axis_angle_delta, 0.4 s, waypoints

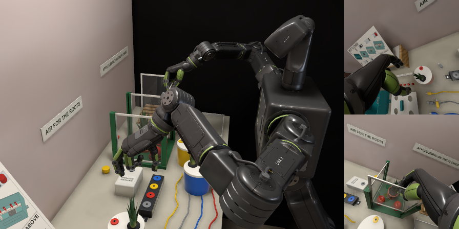R 460 -265 335, 16 31 -93, 99 -7 15, 0, tips 15 42 124, 24 54 126, 7 54 125, -10 43 55, -22 42 51. L 436 306 328, -1 0 -100, -94 -34 1, 73, tips 15 -3 124, 24 -91 125, 6 -91 125, -10 -40 66, -22 -40 59. Base. Camera 223 964 835, 16 -88 -44, -98 -19 2

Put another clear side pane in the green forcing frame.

right position: -0.1 0.0 -7.6; rotation: -0.12 0.95 -0.30 0.1; thumb: 0.9 4.5 -3.0; index: -0.6 -2.4 -1.3; middle: -0.3 -2.3 -1.5; ring: 0.0 0.0 0.0; little: 0.1 0.0 0.0
left position: 0.0 0.0 0.0; gripper: 7.3; thumb: 0.0 0.0 0.0; index: 0.0 0.0 0.0; middle: 0.0 0.0 0.0; ring: 0.0 0.0 -0.1; little: 0.0 0.0 0.0
base: 0.0 0.0 0.0
